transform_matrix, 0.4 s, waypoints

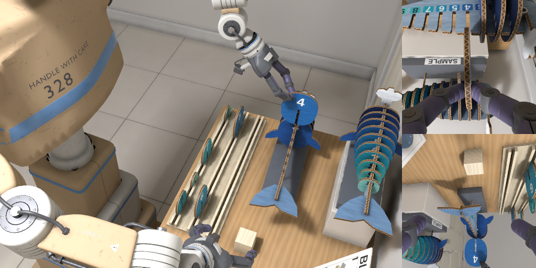R 543 -160 208, 11 74 -67, -99 15 0, 89, tips 0 -53 146, 0 53 146. L 539 263 267, 69 6 -72, -9 100 -1, 0, tips 0 8 145, 0 -9 146. Base. Camera 678 -601 1007, -28 63 -73, 91 41 0
right matrix: -0.105 -0.988 0.110 0.543 -0.660 0.152 0.736 -0.160 -0.744 0.005 -0.668 0.208; gripper: 0.089; thumb: 0.000 -0.053 0.146; index: 0.000 0.053 0.146
left matrix: -0.720 -0.090 0.688 0.539 -0.070 0.996 0.057 0.263 -0.690 -0.007 -0.723 0.267; gripper: 0.000; thumb: 0.000 0.008 0.145; index: 0.000 -0.009 0.146
base: 0.000 0.000 0.000

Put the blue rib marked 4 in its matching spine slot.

right matrix: -0.107 -0.988 0.110 0.543 -0.661 0.153 0.734 -0.160 -0.742 0.005 -0.670 0.208; thumb: 0.000 -0.054 0.146
left matrix: -0.717 -0.085 0.692 0.540 -0.067 0.996 0.053 0.264 -0.693 -0.008 -0.720 0.215; thumb: 0.000 -0.004 0.140; index: 0.000 0.009 0.137
